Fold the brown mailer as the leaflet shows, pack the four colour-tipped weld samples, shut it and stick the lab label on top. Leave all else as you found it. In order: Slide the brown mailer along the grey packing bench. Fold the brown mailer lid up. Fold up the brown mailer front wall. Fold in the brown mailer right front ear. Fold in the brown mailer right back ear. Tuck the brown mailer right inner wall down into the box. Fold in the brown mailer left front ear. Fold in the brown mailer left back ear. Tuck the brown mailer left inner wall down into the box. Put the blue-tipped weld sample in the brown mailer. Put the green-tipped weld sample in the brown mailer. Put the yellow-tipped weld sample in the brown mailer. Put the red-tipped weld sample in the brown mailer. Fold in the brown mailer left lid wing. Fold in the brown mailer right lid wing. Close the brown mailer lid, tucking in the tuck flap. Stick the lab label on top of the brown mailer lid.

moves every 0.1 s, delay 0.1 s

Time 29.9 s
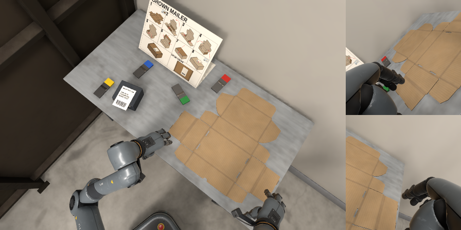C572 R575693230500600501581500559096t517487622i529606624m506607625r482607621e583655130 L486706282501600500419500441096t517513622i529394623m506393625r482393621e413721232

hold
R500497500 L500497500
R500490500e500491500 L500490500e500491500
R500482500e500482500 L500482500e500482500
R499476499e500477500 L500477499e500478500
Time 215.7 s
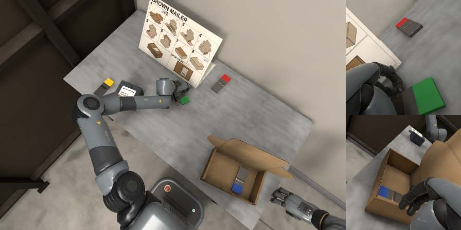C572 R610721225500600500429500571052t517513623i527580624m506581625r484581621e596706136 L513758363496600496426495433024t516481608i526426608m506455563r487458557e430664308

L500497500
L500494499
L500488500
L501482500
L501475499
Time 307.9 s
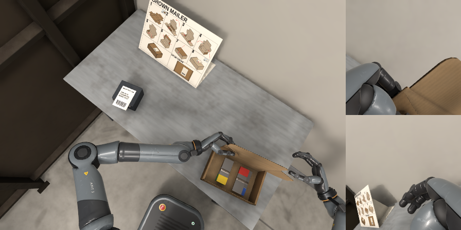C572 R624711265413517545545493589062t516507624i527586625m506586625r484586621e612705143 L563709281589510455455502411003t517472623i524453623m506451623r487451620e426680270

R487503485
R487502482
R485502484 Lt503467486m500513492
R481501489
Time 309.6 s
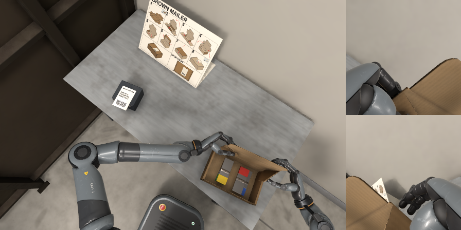C572 R601709260412512545545493589060t517506623i527582625m506582625r484582621e608705130 L563709281589510456455502411006t516474623i524452624m506451624r487450620e426679271

R494499505t500501500i500495500m500495500r500495500 L494501493505501498500t500501500i500499500m500499500r500498500
R493498503i500495500m500495500r500495500e503496501 L492500494t500502499i500499499m500498499r500498500
R493498502i500495500m500495500r500495500 L492500497501500499500t500504499i501494499m500493499r499493500
R494499503i500495500m500495500r500495500 L492500501t501508500i502483500m500484499r499485500
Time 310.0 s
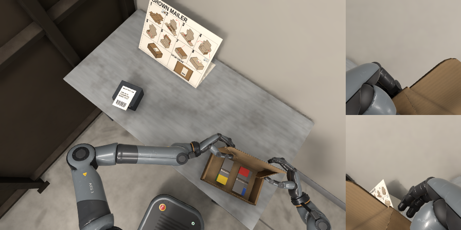C572 R599709261411510545545493589054t516505623i526576625m506575625r485576621e608705131 L561709279589511455455506411015t516478622i524447624m506445624r487445621e423682269

R495499502i500495500m500495500r500495500 L490500502t501512501i502477499m500476500r498479500
R497499502i500495500m500495500r500495500 L486500504t501517500i503471497m500475499r498480499
R499500500i500495500m500495500r500495500 L485500505t500517500i502476497m500485501r499487500
Ri500495500m500495500r500495500 L483500506t500507500i501492501m500495501r499493500
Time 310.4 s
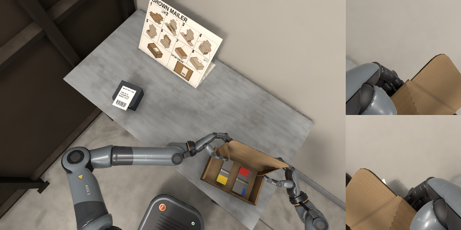C572 R598708262411510545545493589047t517506623i526570625m506569625r485570621e609705131 L555709280589510456455507411063t517495623i527415622m506418623r485422620e418683265

R500500500i500495500m500495500r500495500 L480500508t500498500i500504502m500501501
Ri499495500m500495500r500495500 L475500512t500494500i499507502
Ri500499500m500495500r500495500 L470500515t500494500
Rt501513500i500496499m500499499r500495500 L465501517t500495500
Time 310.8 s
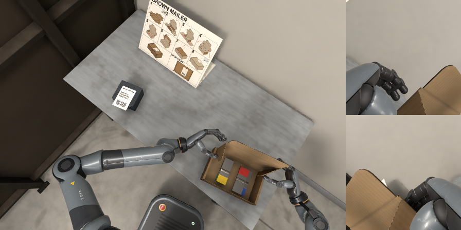C572 R598708262411510545545493589043t516505623i525565625m506564625r486564621e609705131 L545709285589510455455507411058t517493623i527418624m506419624r484419621e409688257

Rt502530497i499488496m500496497 L463499520501499501500t500495500
Rt503542491i498480492m500491495r500494498 L469486528504499505500
Rt503536490i498480491m500490496r501492497 L479472534508499509500e491460512
Rt502526491i498479491m500489498r500495498 L489465536510499512500e497440523
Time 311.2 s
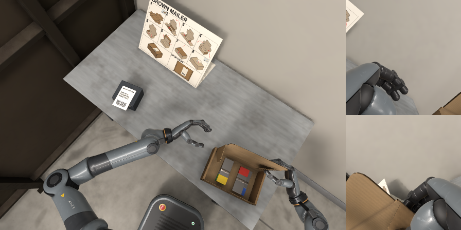C572 R597708262411510545545493589003t518536620i524555621m506557621r486557620e609705132 L532703297588520457455509411053t517488623i527419624m506419624r484419621e402687251

Rt502520492i498477490m500488498r500498500 L494464535510498513500e503437522
Rt502521491i498476490m500488497 L500465531510498514500e507442518
Rt503525489i498475489m500486495r500498500 L506468526510497515500e512450515
Rt503527488i498475488m500486495r500498499 L513471520510497516500e515460514
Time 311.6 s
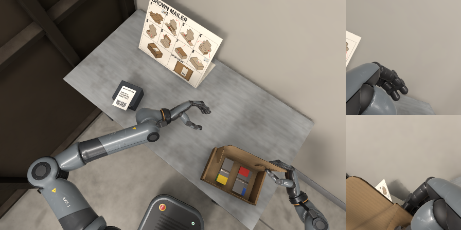C572 R598708262412510546545493589002t517533621i524551623m506552623r487555620e608704131 L532690311583543464455513412053t517488623i527419624m506419624r484419621e405663259

Rt503529487i498475488m500486494r500498499 L521474514510498516500e518477515
R500503500 L528478508510498516500
R500505500 L533481502509497516500
R500506501499500500500t504531486m500487493r500499500 L538485496508497516500
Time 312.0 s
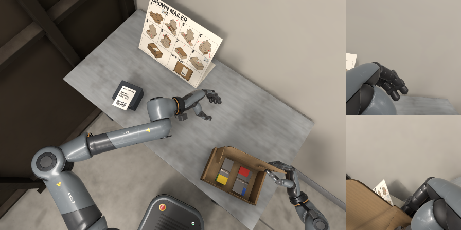C572 R598708262412510546545493589002t517532622i524549624m506551624r487554619e608705131 L542681314570567474454514413053t517488623i527419624m506419624r484419621e415657267

R501507502497500501500 L542488490508497516500
R502507505495500502500 L546492485508497516500
R502507506494500502500t503532486m500486492r500499500 L548495481507498517500e552490519
R501507504 L549498477506498517500e558485515
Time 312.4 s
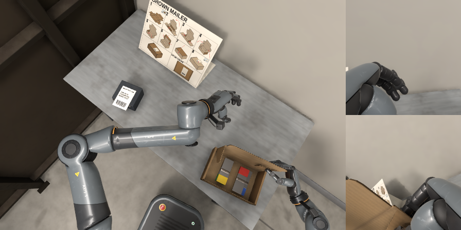C572 R599708263411510546546498589002t517532622i524549624m506550624r487553619e610702133 L560677308552584485453513413053t517488623i527419624m506419624r484419621e435655276

L548499474506498517500e561485510
L547501471505498517500e564485504
L546502469505498517500e566482497
Ri498478488m500486491r500499500 L544504467504498518500e565482490
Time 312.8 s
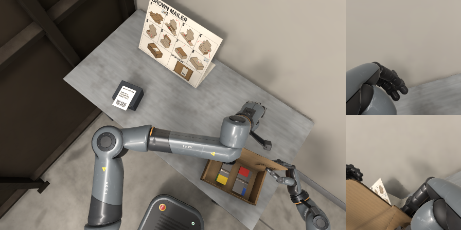C572 R599708263411510545546499589002t517531622i524549624m506550624r487553619e611702133 L579678296529595494453508412053t517488623i527419624m506419624r484419621e463648278

L542505465504498518500e567481482
L541507464503498518500
L537507467503498517500
Rt502532486m500485491r500498500 L522505479502499510500
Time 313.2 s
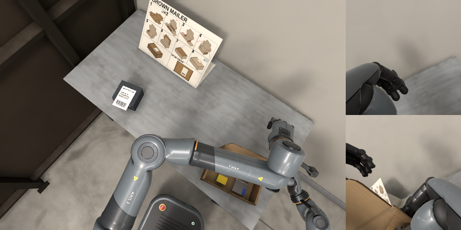C572 R599708263411510545545499589002t517531622i524548624m506550624r487553619e611702133 L595680280503600499455501411053t517488623i527419624m506419624r484419621e491642267

L507502493501500503500
hold
hold
Ri498479489m500484490r500497499
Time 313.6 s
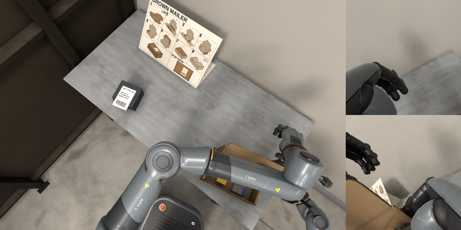C572 R599708263411510545546499589002t517531622i524548624m506550624r487552620e611702133 L597681278500600500455500411053t517488623i527419624m506419624r484419621e494641265

hold
L502501503
hold
hold
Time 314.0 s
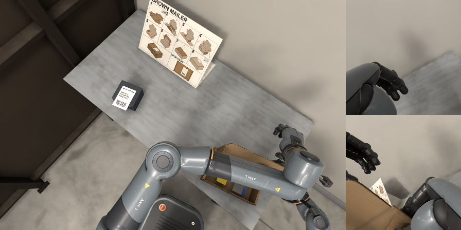C572 R599708263411510545546499589002t517531622i524548624m506550624r487552620e611702133 L597681279500600500455500411053t517488623i527419624m506419624r484419621e495641265

hold
Rt502532486i498480489m500484489 L495503492501500499500
L490505483502500499500
L488505479502499499500
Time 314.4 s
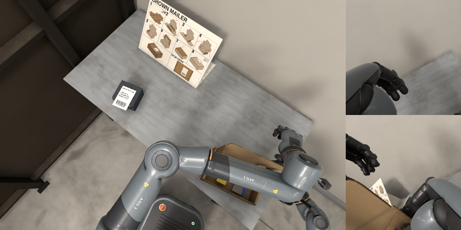C572 R599708264411510545546499589001t517531622i524548624m506549624r487552620e611702133 L595682275501600502455502411053t517488623i527419624m506419624r484419621e492642266

L490505480e493496503
L491508481497500502500
R500507502i498482490m500484488 L491512482494501503500
L490516486492500504500t499504501
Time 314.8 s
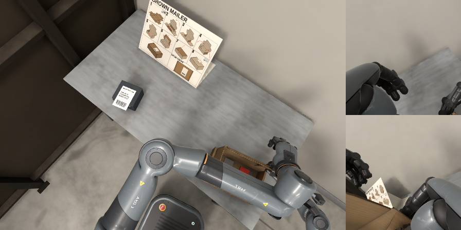C572 R599708263411510545545499589002t516529623i523546623m506549623r487552620e611702133 L590684266500600499455500411048t517483623i527419624m506419624r484419621e490641268

Ri499484491 L488519490491500505500t499506501
L486520494490500505500t498507501
Ri499486492 L484522498490501505500t497510501
L485523502491501505500t497510500
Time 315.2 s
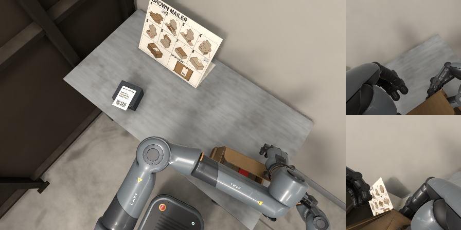C572 R599708263411510545545499589002t516529623i523546623m506548623r487552620e611702133 L584691262494599486456485412049t518484624i527419624m506419624r484419621e487645270

L486525505491500506500t497510500
L488526508490500506500t497507500
L491525511490500505500e494510504
Rm500483488r500497499 L493522512493500503500t498500500
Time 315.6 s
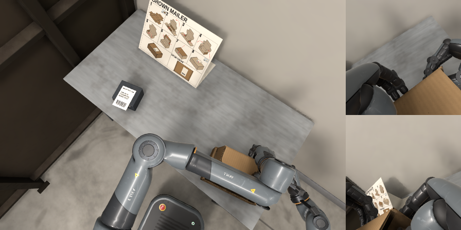C572 R599708263411510545545499589002t516529622i523547623m506549623r487552620e611702133 L579700264486595472458469415060t516495624i527419624m506419624r484419621e484650272

L496518511t500493500i500504500m500502500r500505500
L498512508499500501500t501491500
hold
Lr500502500
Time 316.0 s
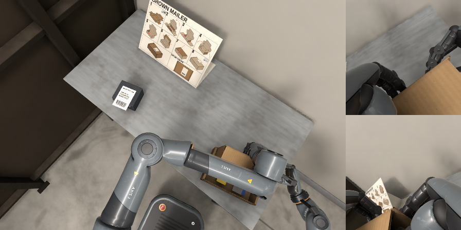C572 R599708263411510545545499589002t516530622i523547623m506549623r487551620e611702133 L577705266485594469458465416057t517494624i526421624m506420624r485423621e483652273

Lr500501500
R499507500t501526491i499489495m500487491
R497507498502500499500t500509498i500496498m500495497r500499500 Lt499493500
R495508495505500497500t500499500i500501500m500501500r500501500
R496509494t500498500r500501500 Lt500493500
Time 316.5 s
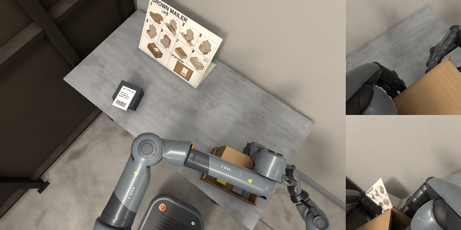C572 R599708263412510546545496589003t517529623i524548624m506550623r487552620e609705132 L577705266485594469458465416055t516493624i526422624m506420624r485423621e483652273

R499508496501500499500t500498500i500501500m500501500r500502500
R501506496t500498500i500501499m500501499r500502500 Lr500501500
R501506496t500496500i501508500m500506499r499508500
Rt500491500i502518500m500518500r499515500 L501501502501500500500
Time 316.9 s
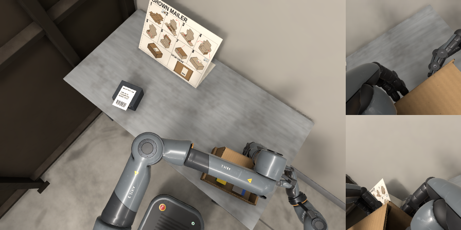C572 R598711261412511546545493589012t517525623i524554624m506555624r487556621e607706131 L577705266485594469458465416055t517493624i526422624m506421624r485424621e483652273

Rt500485500i502520499m500523499r498522500
Rt500480500i502523499m500520500r498519500 Lt500496500i500497500m500498500r500495500
Rt500482499i501514500m500512500 Lt501496500
Rt500487499i501506501m500504501 L500500500500500500500t501495500
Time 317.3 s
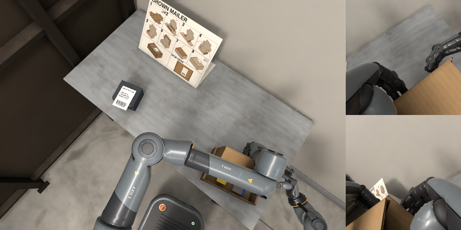C572 R599712260412511546545493589055t517507623i526578624m506579624r485579621e607706131 L577705266484594469458465416054t516490624i526421624m506420624r485422621e483652273

hold
Rt500499500 Lt501495500r500499500
Rt501503501
Rt501505501
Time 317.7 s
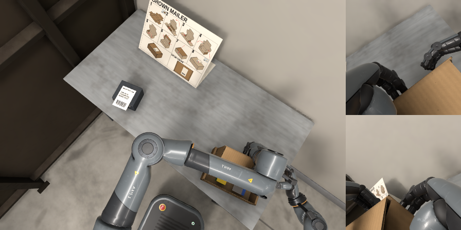C572 R598712260412511546545493589066t517498622i527581625m506581625r484581621e607706131 L577705266484594469458465416053t517489624i527420624m506419624r484419621e483652273

Rt501506501 Lt501495499
R502502499t500506500 L500502501
R503504498t500506500 L500502502501500499500
R508505495t500505500 Lt500497500
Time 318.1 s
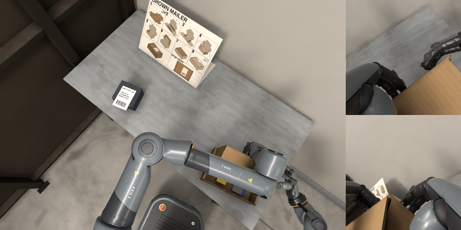C572 R599712260412511546545493589060t517504623i527581625m506581625r484581621e607707130 L577705266484594469458465416051t517487623i527420624m506419624r484419621e483652273

R515504492t500504500
R522503489t500502501 Lt500497501
R527502487t499500500
R532501485t499501500 L498503497504500498500
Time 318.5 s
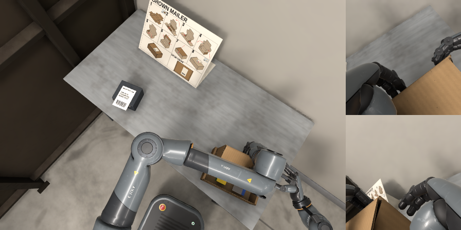C572 R606714256412511546545493589056t517508624i527581625m506581625r484581621e605708129 L577705266485594469458466416051t517487623i527420624m506419624r484419621e483652273

R537500483t500502500e502497500 L493506489511500495500t500497500
R537497483t500504500e504495501 L488508483515500493500t500498500
R531492485e505494501 L487510481517500492500
R527490488e506494501 L487512482517500492500
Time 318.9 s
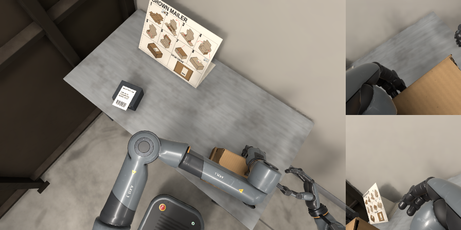C572 R621713248412510546546493589054t517511624i527581625m506581625r484581621e606706129 L574707262492598485456483412051t518486624i527419624m506419624r484419621e478651275

R526489489e506493502 L488514483516500492500
R520491491 L489516484516500492500t499499500
R509496496 L490517484516500492500t498499500m500501500
L490518485517500492500i500500501
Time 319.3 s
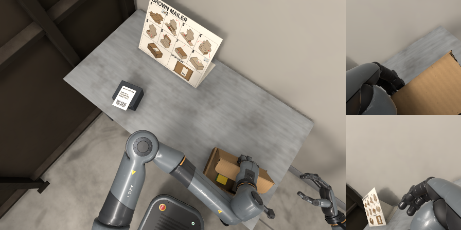C572 R630709243412510546545493589053t517512623i527581625m506581625r484581621e608704129 L570712255505600508456510411053t518487624i527419624m506418624r484419621e479653275

L491519486517501492500
L493519487516500493500t498498500i500501500e518507495
L494518489514500493500
L496514492511500495500t498497500i500502500
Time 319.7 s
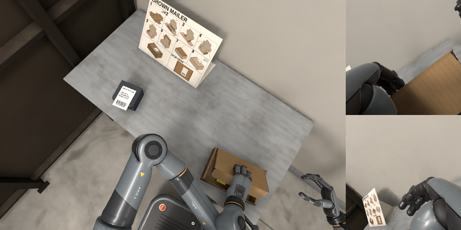C572 R630708243412510546545493589053t517512623i527581625m506581625r484581621e608703129 L566719249516594531458535416054t517488624i527418625m506418624r484419621e486656272

hold
Lm500502500
hold
hold
Lt499496499i500503499
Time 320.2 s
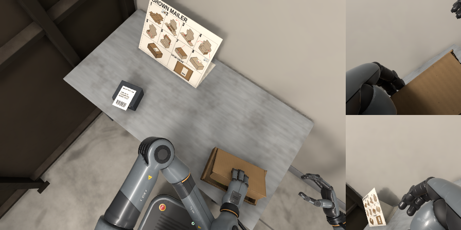C572 R630709244412510546545493589053t517512623i527581625m506581625r484581621e608703129 L566721248519591537459542419053t516488623i527419624m506419625r484419621e487658271

hold
R500501501
hold
Lt499495500
hold
Li500503500
L499502500501500499500m500502500
L499506497505500497500t500495500
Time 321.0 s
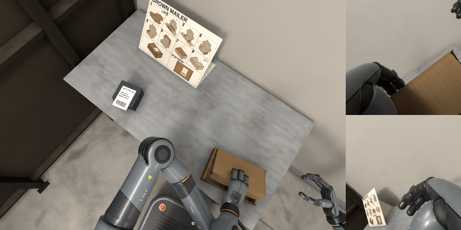C572 R630709244412510546545493589053t517512623i527581625m506581625r484581621e608704129 L566721248519590538459543419053t516488623i527419624m506419625r484419621e488658271

L498511494508500496500t500495500
L498512493509500495500t500495500
L498512493509500495500i500503501
L498512493509500496500e516509490
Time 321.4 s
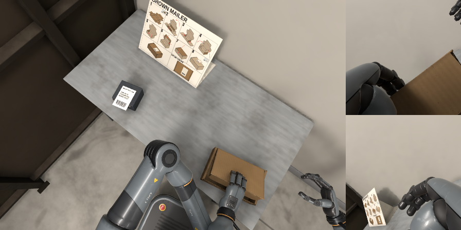C572 R630709244412510546545493589053t517512623i527581625m506581625r484581621e608704129 L565726246525583549463555425053t516488623i527418625m506418625r484419621e493662268

L498510494508500496500e514506491
L499506496t501495500m500503500
hold
Li500504499
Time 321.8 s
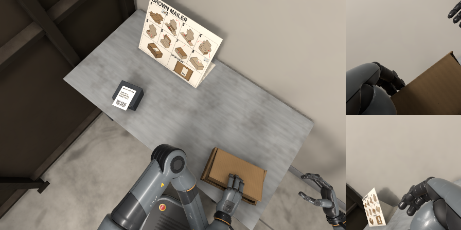C572 R630709244412510546545493589053t517512623i527581625m506581625r484581621e608704129 L564728244528579555465562429052t516487624i527418625m506418625r484419621e497664266

hold
L500501499t501499500i500501499m500501499r500497500
L499504496495500503500t502506501i501494500m500494500r499492500
L497506494490500505500t502514500i501487500m500486499r499487500
L497505494487500506500t502519499i501484500m500481499r499486500
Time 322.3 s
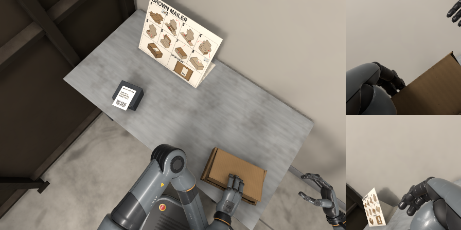C572 R630709244412510546545493589053t517512623i527581625m506581625r484581621e608704129 L564729243525582551463557426061t517491624i527414625m506414625r484413621e495665267

L497503493486501507500t500514499i501486499m500483498r499490500
L496502494486501507500t499506500i501489499m500489499e488498507
L496502493485500507500m500498500r500498500e488497507
L497503493486500507500i500499500m500504501e487501507
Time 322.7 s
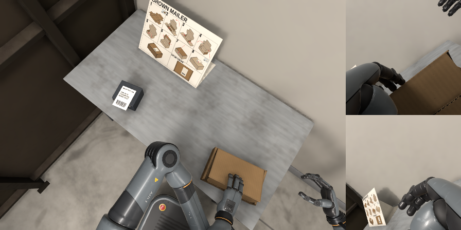C572 R630709244412510546545493589053t517512623i527581625m506581625r484581621e608704129 L562731239517593533458537417096t517507624i529394623m506394623r483399621e490664270

L496504493487500507500i500504501m500506501e489505505
L496505493488500506500i499506501m500507501e491504504
L496505493489500505500i499506501m500507501
L497505494491500504500m500506501
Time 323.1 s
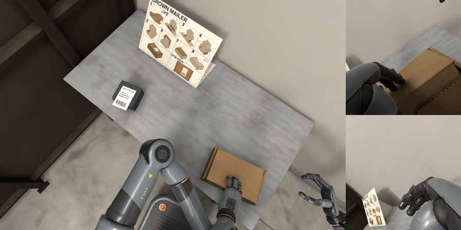C572 R630709244412510546545493589053t517512623i527581625m506581625r484581621e608704129 L560733236507599515456517412092t517506624i529398624m506398624r483400621e486666272

L498505496493500503500m500506501
L498506496495500502500
L498506497497500501500
L499505498498500501500m500502500
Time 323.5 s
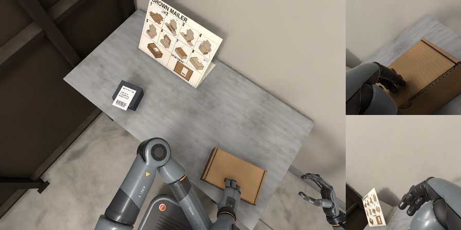C572 R630709244412510546545493589053t517512623i527581625m506581625r484581621e608704129 L559735234503600506455507411088t517506624i528401625m506402625r483400621e484668272

L500504499m500501500
hold
Lm500501501
Lm500501501
